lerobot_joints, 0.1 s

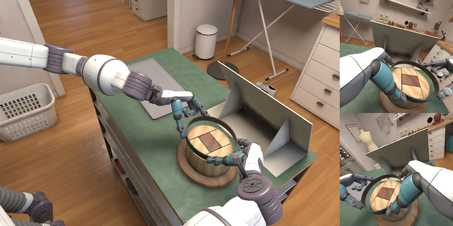R joints 10 57 11 91 108 -52 7, 627 -509 148, 12 81 -57, 99 -15 -1, 79, tips 20 -10 153, 19 126 154, 9 54 86. L joints 72 8 -79 96 18 -57 108, 646 -357 149, 1 -70 -71, -100 -1 0, 79, tips 20 10 153, 19 -125 154, 8 -55 85. Torso joints 526. Base. Camera 162 -718 779, 50 51 -70, 71 -70 0
{"right_j1.pos": 10.0, "right_j2.pos": 57.1, "right_j3.pos": 10.6, "right_j4.pos": 91.3, "right_j5.pos": 107.8, "right_j6.pos": -52.1, "right_j7.pos": 7.1, "right_grip.pos": 67, "right_thumb_x.pos": 19.7, "right_thumb_y.pos": -9.8, "right_thumb_z.pos": 152.6, "right_index_x.pos": 19.3, "right_index_y.pos": 125.8, "right_index_z.pos": 153.7, "right_middle_x.pos": 8.7, "right_middle_y.pos": 54.3, "right_middle_z.pos": 85.8, "left_j1.pos": 72.2, "left_j2.pos": 8.1, "left_j3.pos": -78.8, "left_j4.pos": 96.3, "left_j5.pos": 17.9, "left_j6.pos": -57.2, "left_j7.pos": 108.0, "left_grip.pos": 66, "left_thumb_x.pos": 19.6, "left_thumb_y.pos": 9.7, "left_thumb_z.pos": 152.5, "left_index_x.pos": 19.3, "left_index_y.pos": -124.6, "left_index_z.pos": 153.9, "left_middle_x.pos": 8.3, "left_middle_y.pos": -54.6, "left_middle_z.pos": 85.3, "t1.pos": 526.0, "forward.pos": 0.0, "left.pos": 0.0, "turn_left.pos": 0.0}

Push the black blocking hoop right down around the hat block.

{"right_j1.pos": 10.1, "right_j2.pos": 56.5, "right_j3.pos": 10.0, "right_j4.pos": 91.4, "right_j5.pos": 107.3, "right_j6.pos": -51.6, "right_j7.pos": 6.9, "right_grip.pos": 54, "right_thumb_x.pos": 22.9, "right_thumb_y.pos": -3.1, "right_thumb_z.pos": 154.4, "right_index_x.pos": 21.3, "right_index_y.pos": 120.4, "right_index_z.pos": 155.7, "right_middle_x.pos": 8.6, "right_middle_y.pos": 54.3, "right_middle_z.pos": 85.6, "left_j1.pos": 71.3, "left_j2.pos": 8.1, "left_j3.pos": -78.8, "left_j4.pos": 95.6, "left_j5.pos": 17.2, "left_j6.pos": -55.6, "left_j7.pos": 107.9, "left_grip.pos": 53, "left_thumb_x.pos": 22.9, "left_thumb_y.pos": 4.4, "left_thumb_z.pos": 154.0, "left_index_x.pos": 21.4, "left_index_y.pos": -121.5, "left_index_z.pos": 155.0, "left_middle_x.pos": 8.3, "left_middle_y.pos": -54.6, "left_middle_z.pos": 85.3, "t1.pos": 526.0, "forward.pos": 0.0, "left.pos": 0.1, "turn_left.pos": 0.0}
